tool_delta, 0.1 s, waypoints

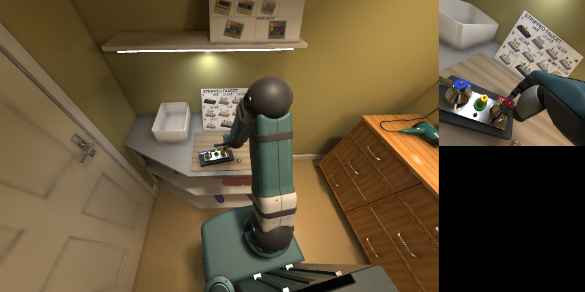R 32 711 552, -15 99 1, 1 -1 100, 6, tips 13 31 124, 16 61 125, 7 44 66. Base. Head -12 52. Camera 821, 0 78 62, 100 0 0

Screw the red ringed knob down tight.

R498499503477555553494t503513496i501490497m500500498 B500500501
